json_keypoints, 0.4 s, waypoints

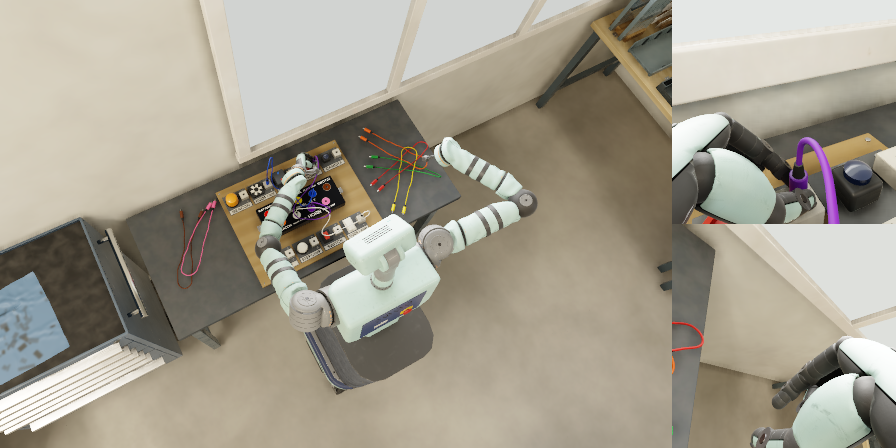R 357 -501 1061, -17 -19 -97, 77 -64 0, 11, tips 13 23 104, 13 56 105, 5 37 63. L 631 -92 871, -3 -67 -74, -100 4 0, 0, tips 18 -31 104, 15 -50 105, 5 -38 53. Base. Camera -151 380 2694, 26 -22 -94, -47 -88 7
{"right": {"points": [377.3, -477.4, 1177.2, 345.5, -490.7, 1061.2, 368.9, -510.4, 1061.1], "thumb": [12.8, 22.9, 104.2], "index": [12.6, 55.5, 105.4], "middle": [5.2, 36.7, 62.8]}, "left": {"points": [634.5, -11.0, 959.9, 621.2, -91.5, 871.3, 641.5, -92.3, 871.3], "thumb": [17.8, -30.8, 103.6], "index": [14.7, -49.9, 105.4], "middle": [5.4, -37.6, 53.2]}, "base": [0.0, 0.0, 0.000]}

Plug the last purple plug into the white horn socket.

{"right": {"points": [378.6, -477.8, 1176.7, 346.8, -491.1, 1060.8, 370.2, -510.8, 1060.6], "thumb": [12.7, 22.5, 104.2], "index": [12.9, 55.8, 105.8], "middle": [5.1, 36.7, 63.1]}, "left": {"points": [634.5, -12.5, 964.4, 620.6, -92.3, 875.2, 641.1, -93.1, 875.1], "thumb": [15.4, -50.3, 95.5], "index": [17.1, -27.3, 95.1], "middle": [5.4, -37.6, 53.1]}, "base": [0.0, 0.1, 0.000]}
